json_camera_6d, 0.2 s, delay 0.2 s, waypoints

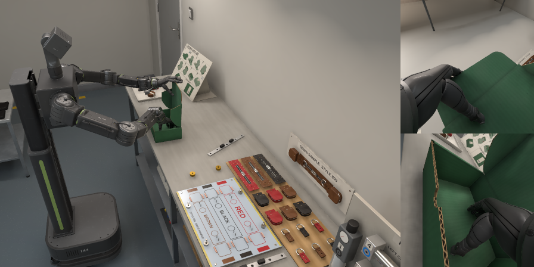R -212 -18 2043, 1 83 56, 45 -51 74, 81, tips 13 -7 103, 18 89 104, 3 91 105, -11 90 102, -24 88 86. L -137 -260 1986, 84 52 13, -49 66 57, 81, tips 12 10 103, 18 -94 102, 4 -89 106, -11 -90 102, -23 -88 86. Base. Camera 1947, 1 -83 -55
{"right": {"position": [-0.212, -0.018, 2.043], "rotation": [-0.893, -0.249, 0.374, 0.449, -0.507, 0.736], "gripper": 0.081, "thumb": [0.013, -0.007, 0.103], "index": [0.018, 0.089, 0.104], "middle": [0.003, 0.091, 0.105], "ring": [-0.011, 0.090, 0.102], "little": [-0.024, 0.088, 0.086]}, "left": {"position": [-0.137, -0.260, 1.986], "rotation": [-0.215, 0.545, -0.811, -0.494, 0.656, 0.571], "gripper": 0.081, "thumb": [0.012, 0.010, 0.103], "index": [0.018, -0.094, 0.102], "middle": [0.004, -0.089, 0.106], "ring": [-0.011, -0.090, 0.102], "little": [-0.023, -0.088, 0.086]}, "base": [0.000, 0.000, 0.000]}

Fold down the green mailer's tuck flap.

{"right": {"position": [-0.212, -0.011, 2.046], "rotation": [-0.893, -0.253, 0.371, 0.449, -0.490, 0.747], "gripper": 0.070, "thumb": [0.014, -0.006, 0.104], "index": [0.017, 0.089, 0.104], "middle": [0.004, 0.084, 0.107], "ring": [-0.011, 0.089, 0.103], "little": [-0.024, 0.087, 0.086]}, "left": {"position": [-0.151, -0.250, 1.986], "rotation": [-0.213, 0.543, -0.812, -0.498, 0.655, 0.568], "gripper": 0.081, "thumb": [0.012, 0.010, 0.104], "index": [0.018, -0.086, 0.105], "middle": [0.004, -0.089, 0.106], "ring": [-0.010, -0.090, 0.102], "little": [-0.024, -0.088, 0.085]}, "base": [0.000, 0.000, -0.001]}
